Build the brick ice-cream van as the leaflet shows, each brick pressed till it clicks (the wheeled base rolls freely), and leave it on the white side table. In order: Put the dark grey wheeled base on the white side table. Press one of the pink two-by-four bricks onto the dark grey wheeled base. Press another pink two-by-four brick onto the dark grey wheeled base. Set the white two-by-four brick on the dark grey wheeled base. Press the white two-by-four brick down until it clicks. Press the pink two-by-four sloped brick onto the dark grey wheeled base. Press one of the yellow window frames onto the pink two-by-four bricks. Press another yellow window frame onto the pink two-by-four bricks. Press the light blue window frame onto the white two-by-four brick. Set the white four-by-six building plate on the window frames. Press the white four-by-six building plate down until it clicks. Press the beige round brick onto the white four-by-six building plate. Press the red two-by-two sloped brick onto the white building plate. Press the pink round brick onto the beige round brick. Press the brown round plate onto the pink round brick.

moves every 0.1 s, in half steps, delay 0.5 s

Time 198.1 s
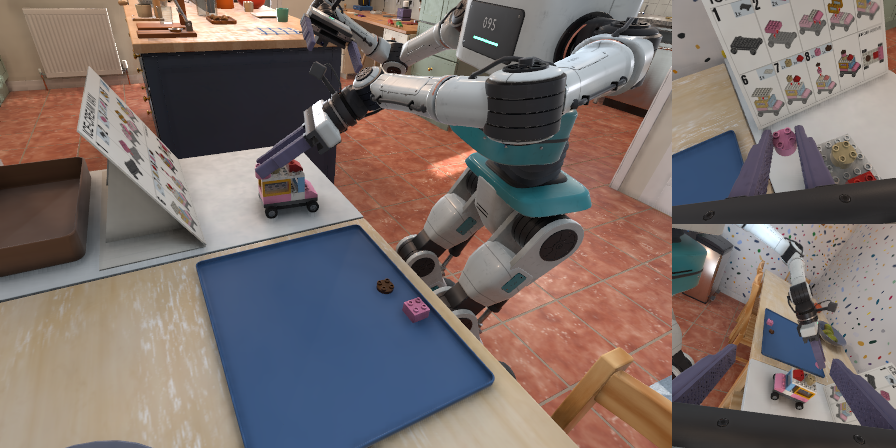C534 R502549508517531407413460471128e553564592 L465586427421560492490500600030e558532368

hold
hold
hold
L500504500
L500508500498500501500
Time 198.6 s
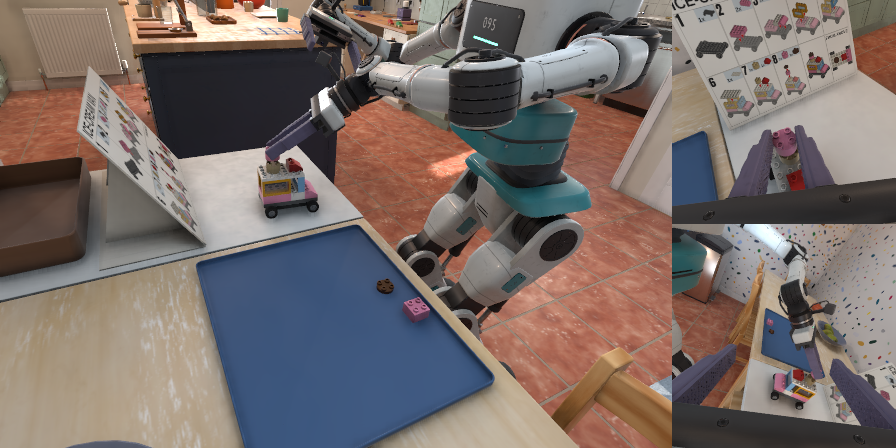C534 R502549508517531407413460471128e553564592 L467586444421561494492500600030e549532379

L500508500
hold
L500502500
hold
hold
hold
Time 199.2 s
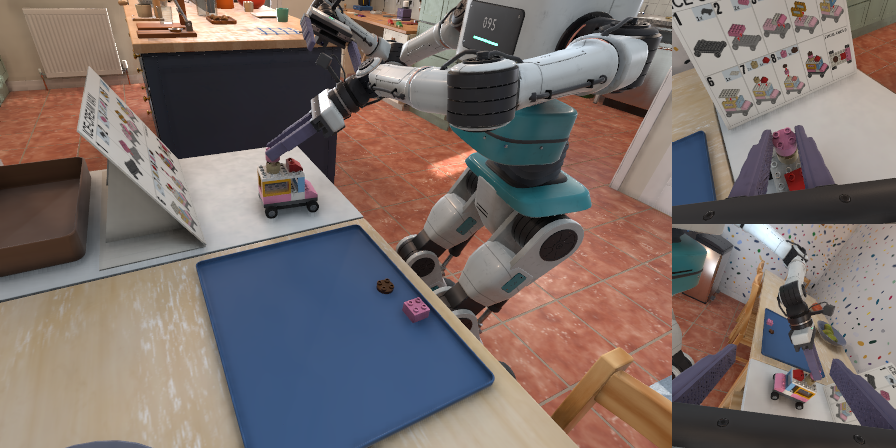C534 R502549508517531407413460471128e553564592 L467587444420560494492500600030e549533380

L500502500
L500506500
L502512499
L503518498500500496500
L503528498500500493500
L505536497500500493500
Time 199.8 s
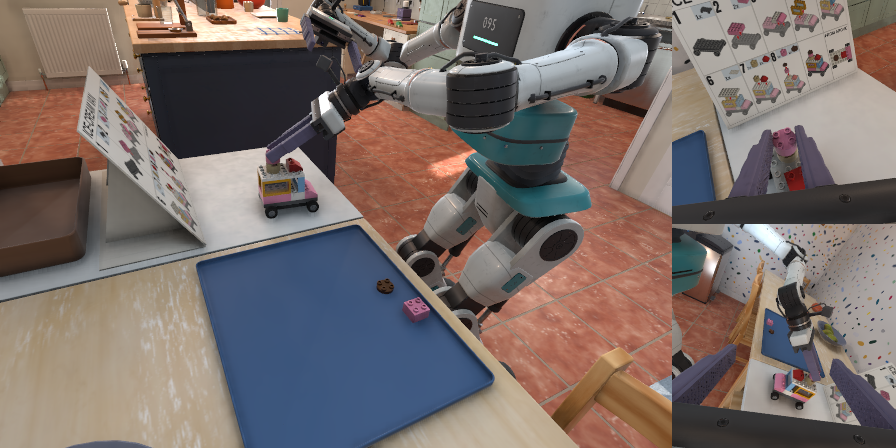C534 R502549508517531407413460471128e553564592 L467588444420560493492501600030e549534380

L507534496500500493500
hold
L505534497
hold
L505532497
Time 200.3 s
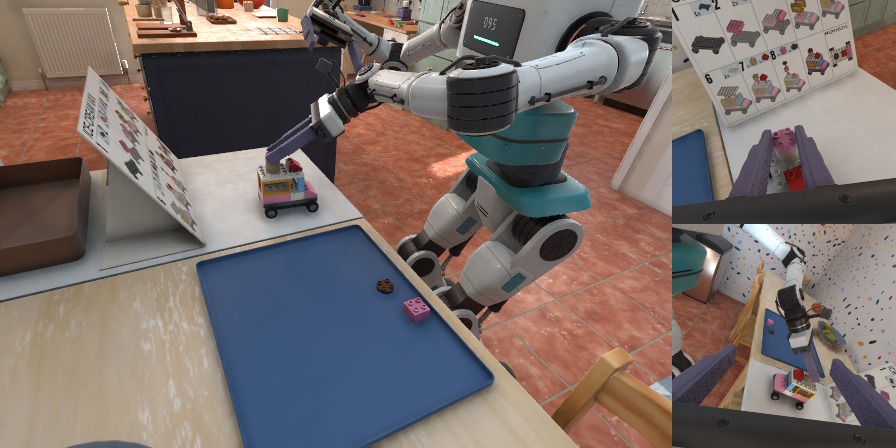C534 R502549508516531406413460471128e553564592 L467589444420560494492500600030e549535380

L503520498500500496500e498494501
L502510499501500497500e498492501
L500504500499500498500
L500502500500500500510
hold
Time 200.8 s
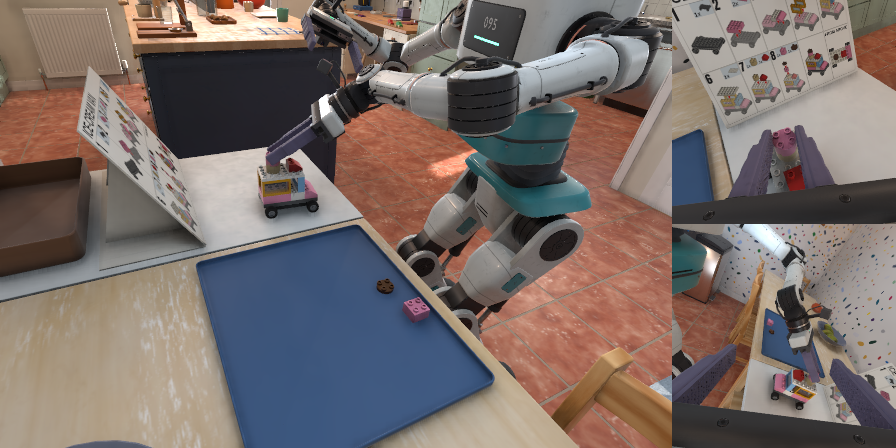C534 R502549508516531406413460471128e553564592 L467589444420560494492500600030e549535380

hold
hold
L500496500
L500478500
L501458497
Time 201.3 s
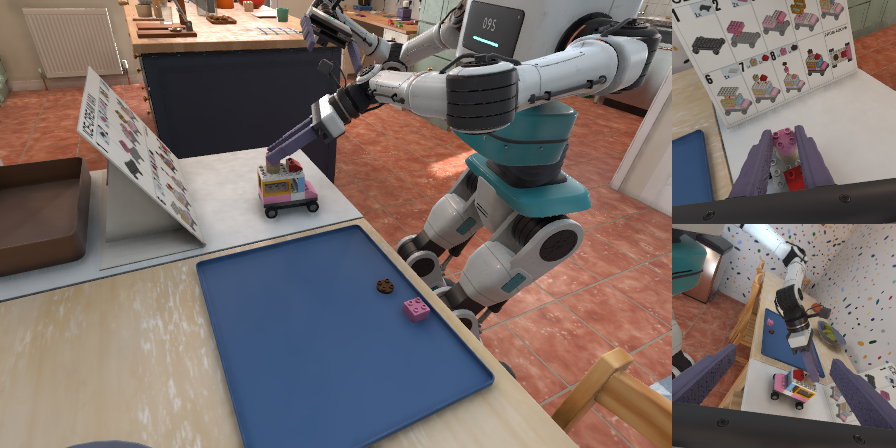C534 R502549508517531407413460471128e553565592 L467589444420559494492500600030e549534380

L511450484501498497500
L527452467501496495500
L546480445501494490500
L561512426500492488503e542492442
L567530421501490486500e546498445
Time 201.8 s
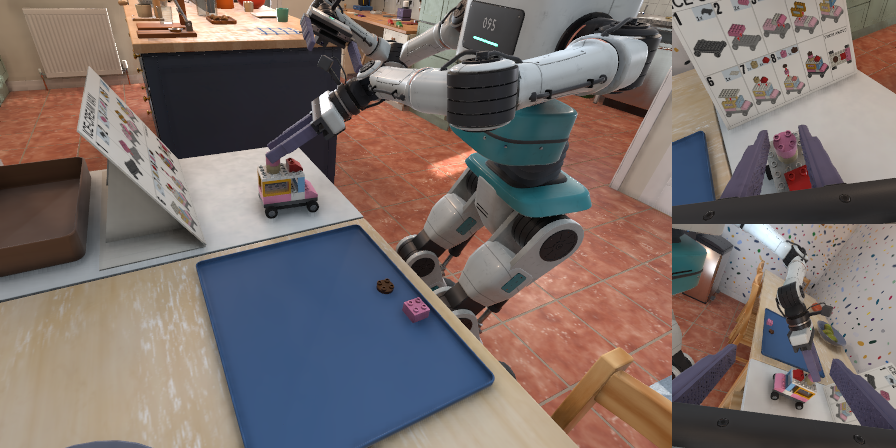C534 R502549508517531407413460471128e553564592 L467587444420560494492500600040e549533380

L567538421501488483500e551504444
L567542421503486482500e554508447
L568542422503486482500e556504450
L566540423503486482500e558500453
L566538423503486482500
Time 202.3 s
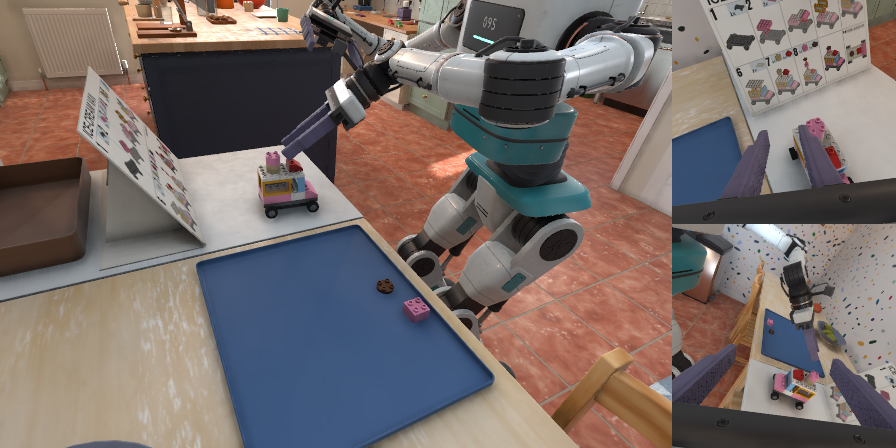C534 R502549508517531406413460471128e553564592 L479581430425565490487500599040e556527369

L568538422503488482500
L568540422506488483500
L566538423504488484500
L565538426504488484500
L563534430503490486500e575496478
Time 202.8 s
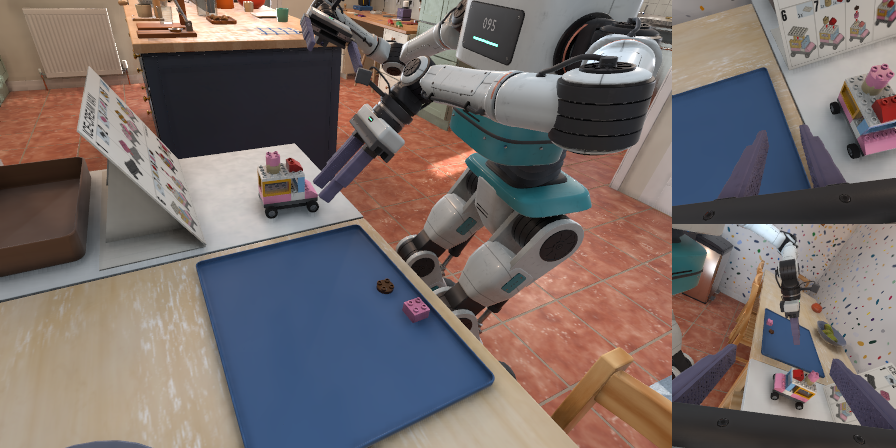C534 R502549508517531406413460471128e553565592 L496590411437576485476500597043e572528354

L555530437503492489500e571494483
L545524450502494492500e558496488
L531518463501496495500
L515510482501498497500
L504504495
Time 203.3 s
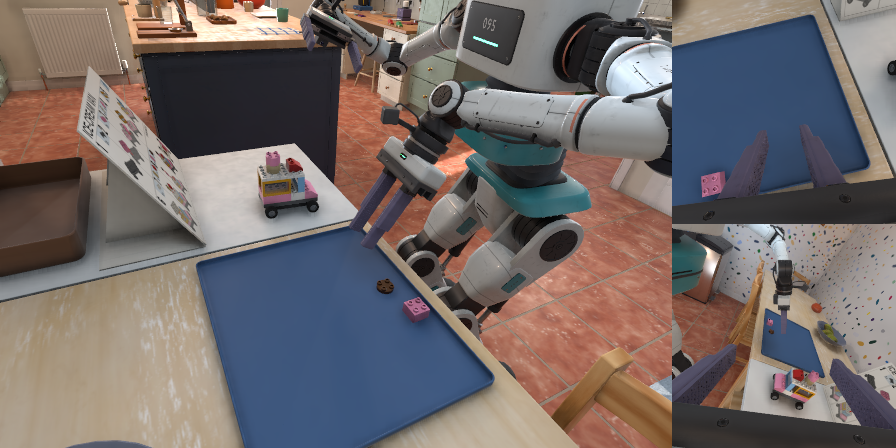C534 R502549508517531406413460471128e553565592 L515601389452586482465500594043e594530344

hold
hold
L499514498
L499530498
L500540500
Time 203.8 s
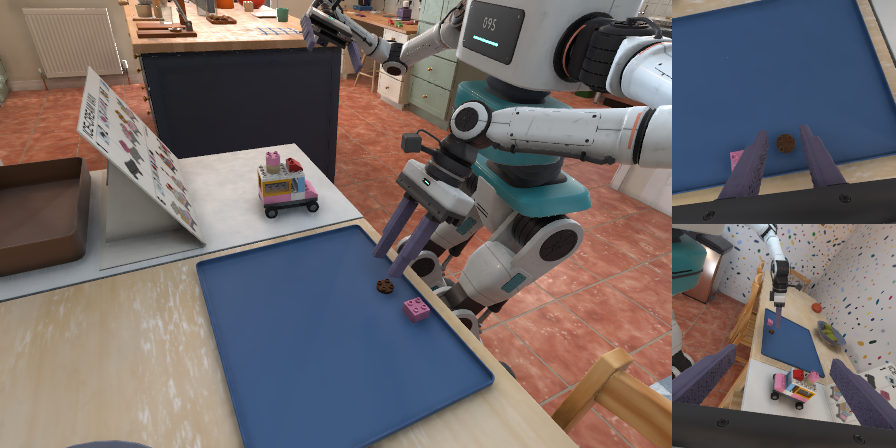C534 R502549508517531406413460471128e553564592 L526607377458589482461500592043e609529341

L500542500
L500536500
L500526500
L500514500
L500506500
hold
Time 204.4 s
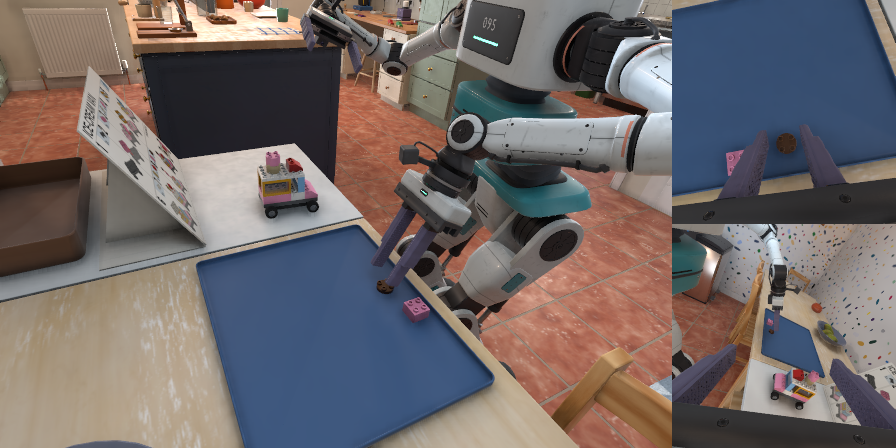C534 R502549508517531407413460471128e553564592 L526613377459589482460500592043e607531341

hold
L500500500502498499460
L500500500502498499460
L500498500500500500460
hold
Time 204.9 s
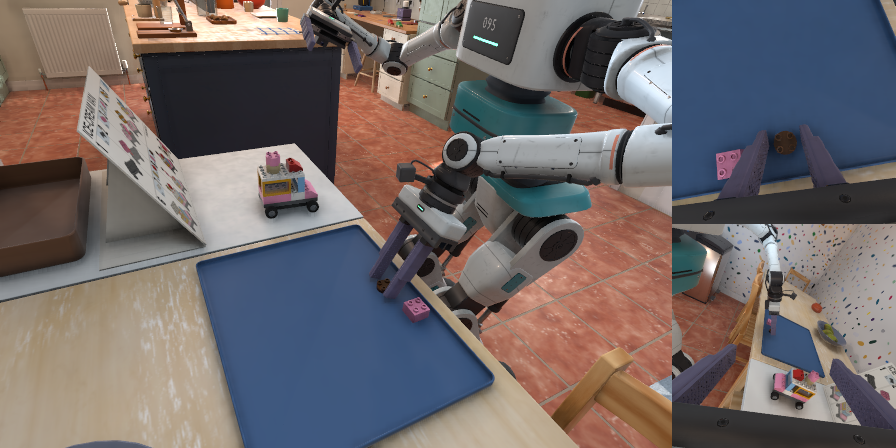C534 R502549508517531407413460471128e553564592 L526619377458589482461500592043e606533342

L500500500500500500464
hold
hold
hold
hold
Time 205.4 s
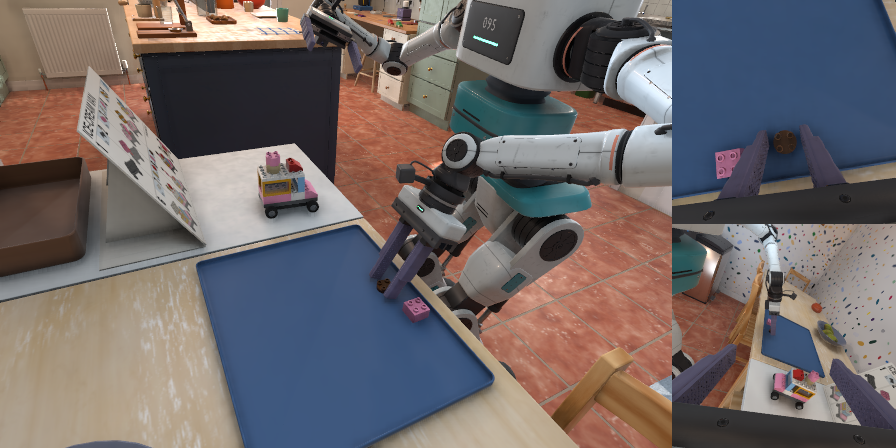C534 R502549508517531407413460471128e553564592 L526619377459589482460500592036e606533342

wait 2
L494482506
L486462515
L471452534500502500500
L455450550e435488513
L444452562e415484521
L439456569500502500500
L438458572
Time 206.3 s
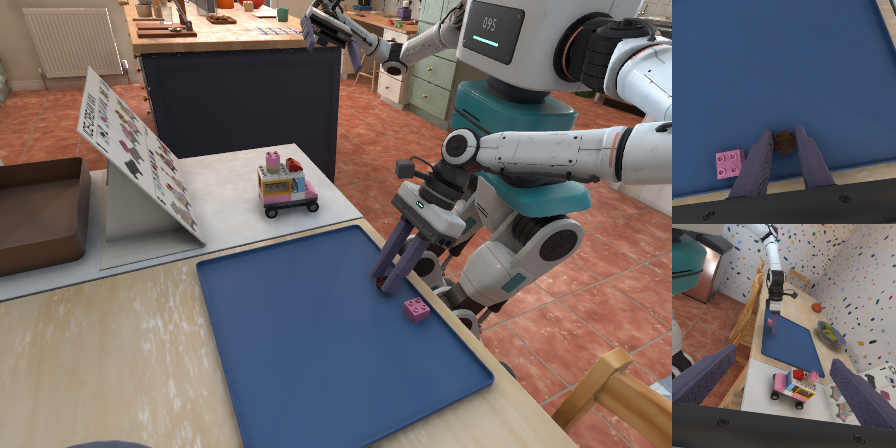C534 R502549508517531407413460471128e553564592 L525616378459589482460500592031e606532342

L436460573498502501500
L436462573498504501500
L436462573501504502500
L436462573
L436462573501502502500
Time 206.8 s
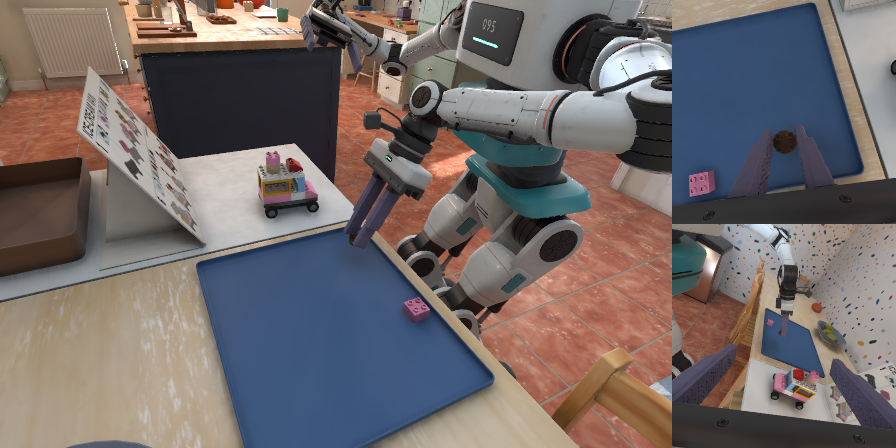C534 R502549508517531407413460471128e553565592 L511603394459589483462500592031e587529346

L435462574500504500500e436480568
L435462574e441478573
L436464573501502502500e447480576
L436468573
L439474569499504503500
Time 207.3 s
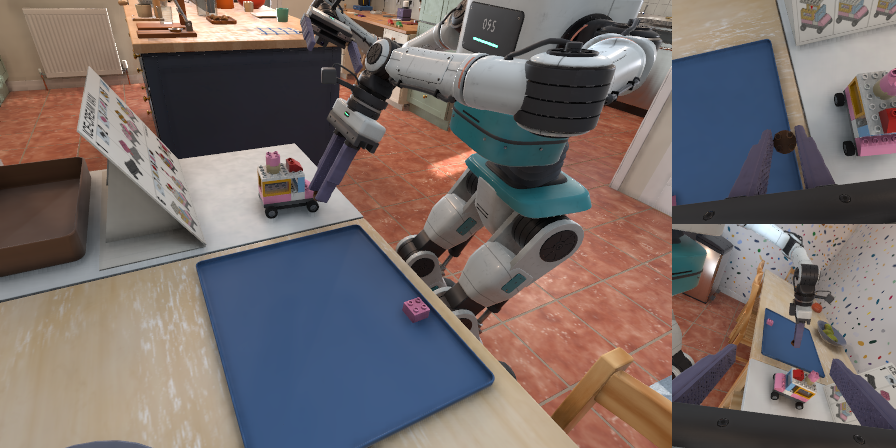C534 R502549508517532407413460471128e553565592 L493592414458589484463500593031e564526361

L446484562
L461502544
L476516526
L489514509
L497506502
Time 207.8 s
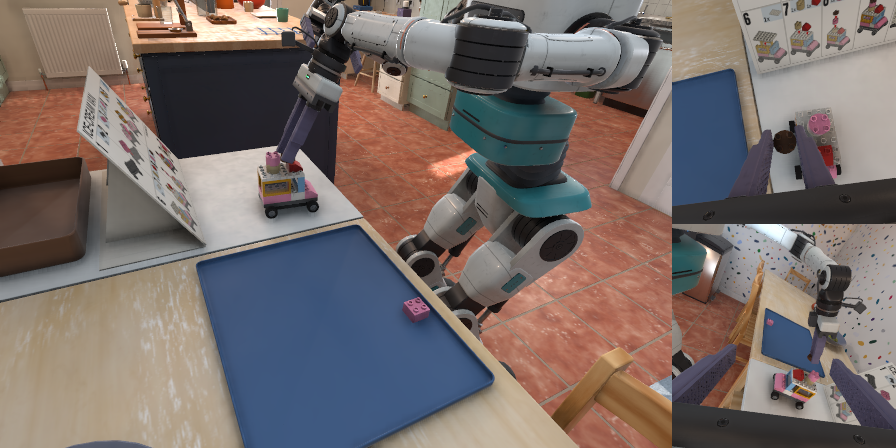C534 R502550508517531407413460471128e553565592 L475583435458590484465500594031e548521382

hold
hold
L502502499
L500506500502500499500
L500506500
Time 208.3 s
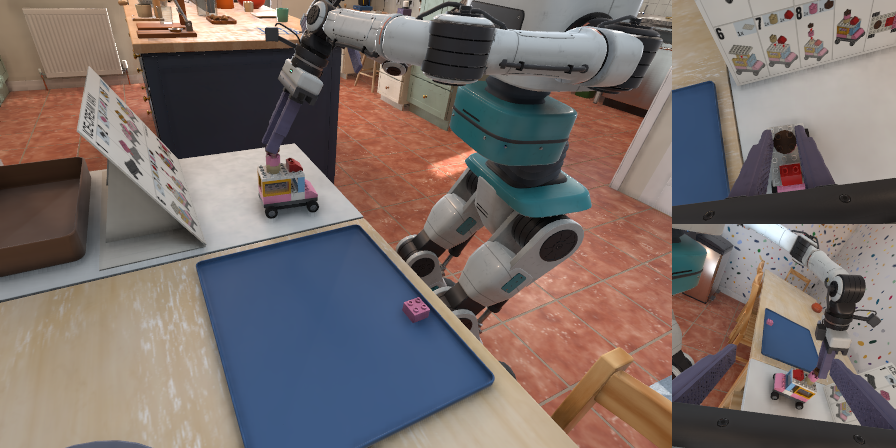C534 R502549508517531407413460471128e553565592 L467584443457589485467500594031e542522395

L501504502
hold
hold
hold
L500504500
L500506500
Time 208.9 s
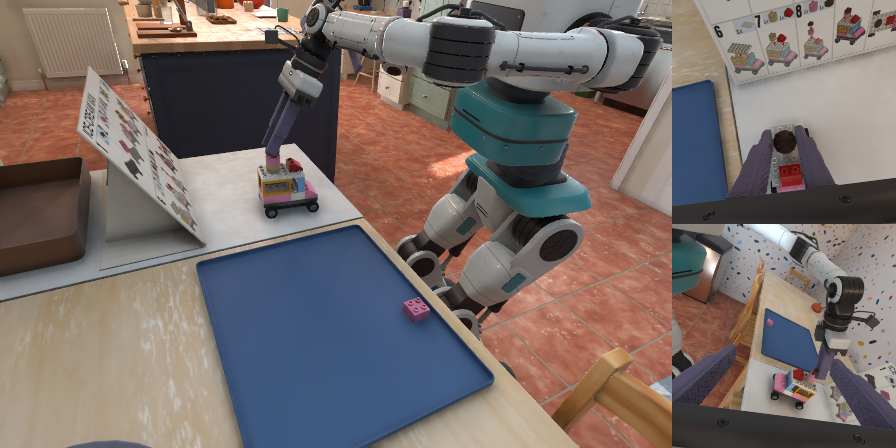C534 R502549508517531407413460471128e553565592 L467585443458589485467500594031e542523394

L500510500
L502514499499500498500
L503522498500500496500
L503530498500500493500
L502526496
hold
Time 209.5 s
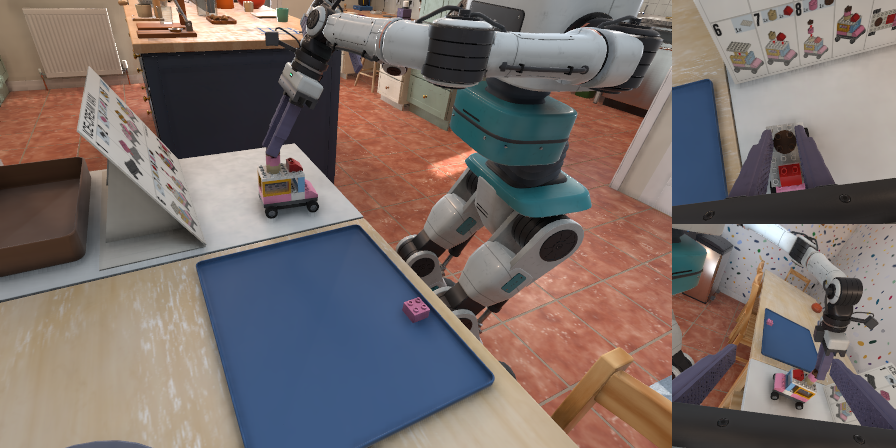C534 R502549508517531407413460471128e553565592 L467586444457589485467500594031e542523394

hold
L502516499501500497500
L502506499
L500504500500500500500
L499502498500500500510
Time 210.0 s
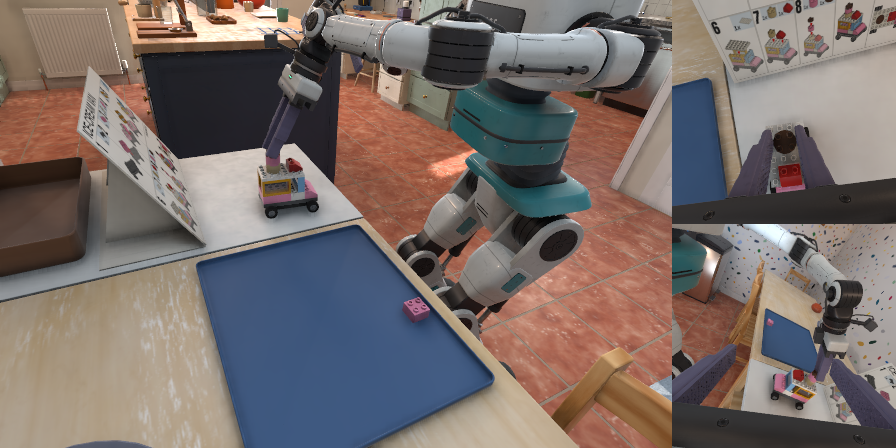C534 R502549508516531406413460471128e553564592 L467586444458590485467500594031e542524395

L500502500500500500509
hold
L500500500
L500496500
L502480499
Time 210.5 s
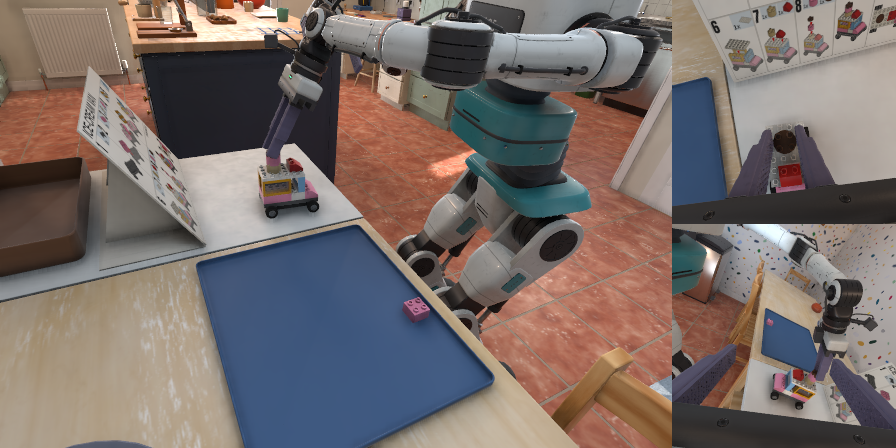C534 R502550508517531406413460471128e553565592 L467587444458590485467500594031e542524395

L508462498
L531454493
L557452489
L575454485
L584458485499500498540
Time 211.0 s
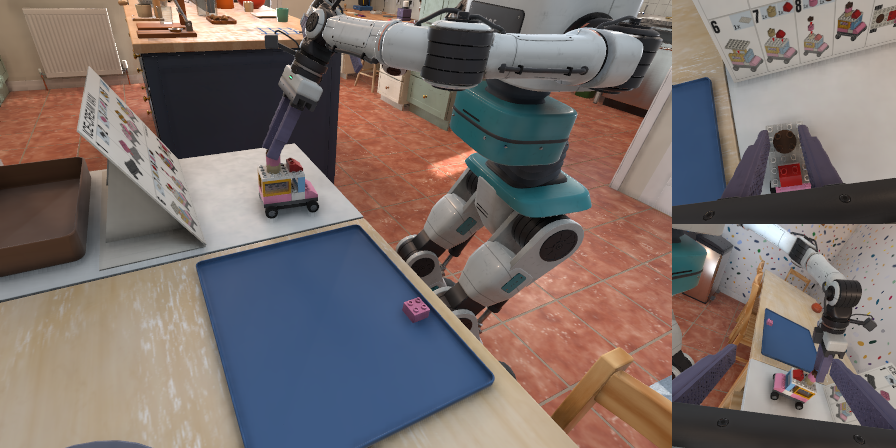C534 R502549508517531407413460471128e553565592 L467587444458590485467500594040e542524395

L586466484501500497540
L581470484501500497540
L566476486499500498540
L548482490499498498525
L527492495
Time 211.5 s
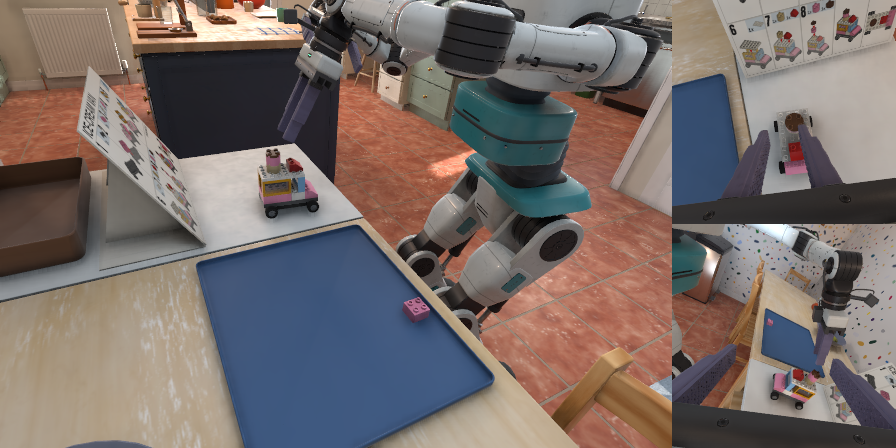C534 R502549508517531406413460471128e553565592 L479574442458589486467499594040e546517387

L509498499499500498500
hold
hold
hold
hold
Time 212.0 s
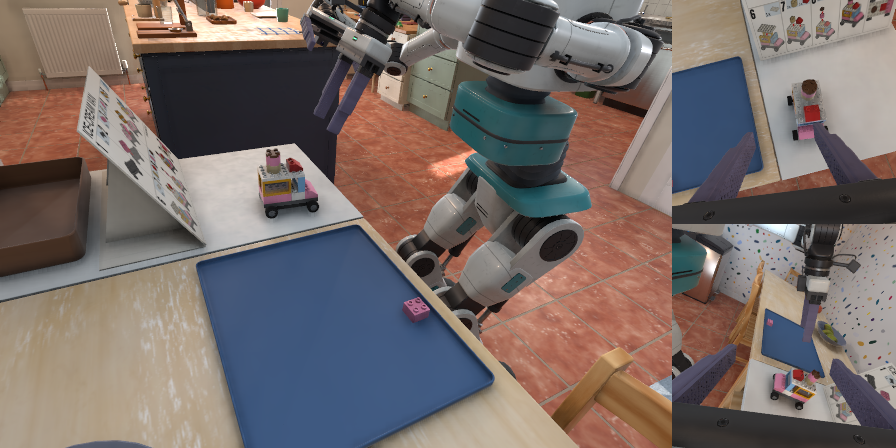C534 R502549508517531406413460471128e553565592 L498567438458589486467499594080e552513377

hold
hold
hold
hold
hold
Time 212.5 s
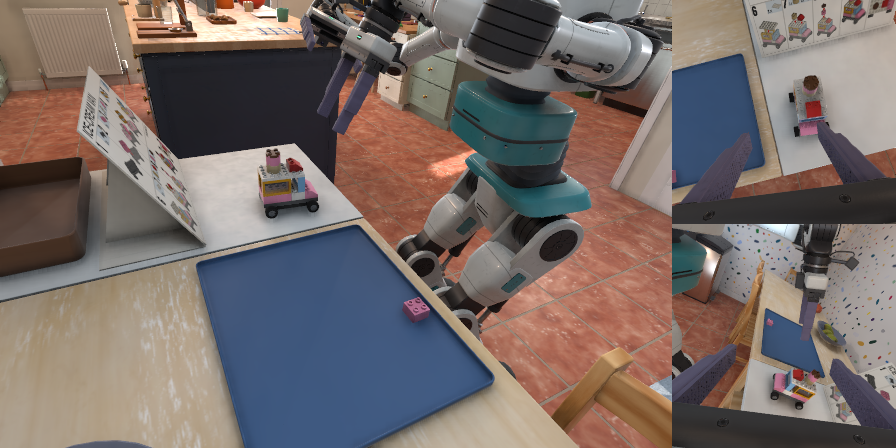C534 R502549508517531407413460471128e553565592 L499566438458590485467500594090e552513377

hold
hold
hold
hold
hold
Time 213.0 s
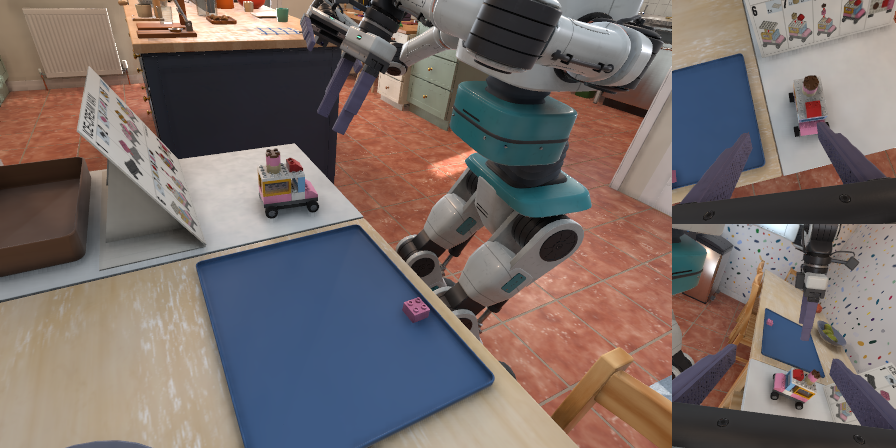C534 R502549508517531407413460471128e553565592 L499566438458590485467500594090e552513377

done
